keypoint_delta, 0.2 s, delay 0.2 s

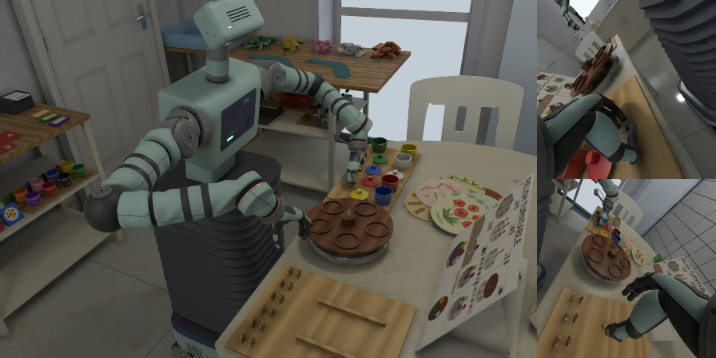R 4 696 837, 0 100 0, 86 0 51, 52, tips 13 7 105, 20 72 105, 5 72 105. L 225 882 1341, 0 100 0, 24 0 97, 15, tips 14 -19 90, 14 -58 91, 5 -36 63. Base. Camera 1637, -4 53 85, 100 7 0

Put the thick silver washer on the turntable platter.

R500500500505500502497500497t500500500i500500500m500500500 L501499500498500497501500505t500498500i500504499m500500497 B500500500
